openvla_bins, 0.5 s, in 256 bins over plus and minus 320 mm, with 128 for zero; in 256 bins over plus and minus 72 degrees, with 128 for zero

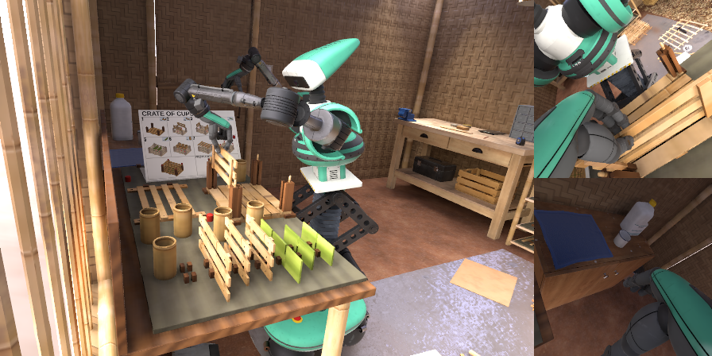R -173 -411 1713, -8 95 32, -88 -21 42, 96, tips 15 -12 123, 21 106 124, 4 106 125, -13 107 122, -28 104 102. L -159 -97 1179, -4 93 36, -92 11 -37, 1, tips 16 -41 124, 22 -57 124, 4 -57 126, -10 -40 66, -21 -39 59. Base. Camera 512, 8 -94 -32

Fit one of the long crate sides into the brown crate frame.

128 128 128 128 128 128 255 128 128 128 128 128 128 128 128 128 128 128 128 128 128 128 126 146 136 125 128 127 0 128 128 128 128 128 128 128 128 128 128 128 128 128 128 128 128 128 128
